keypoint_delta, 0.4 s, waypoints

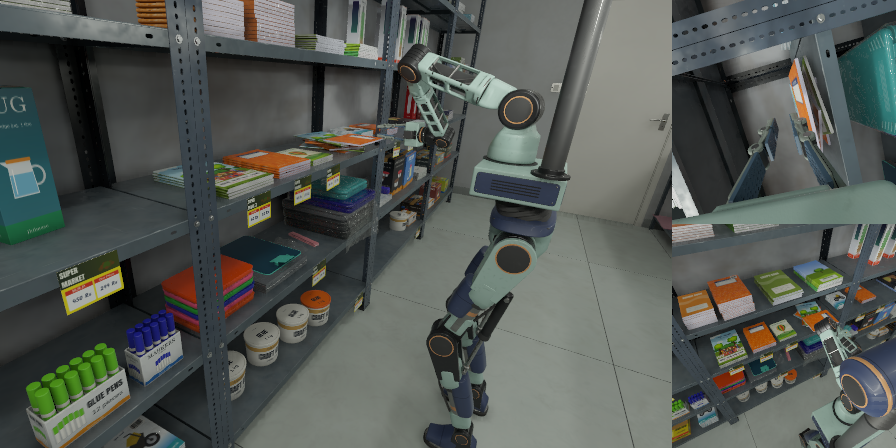R 214 222 1641, -79 5 61, 4 100 -3, 24. Base. Camera 1263, 2 38 93, 100 -5 0

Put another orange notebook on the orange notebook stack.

R395464385586513571586513565 B500500500
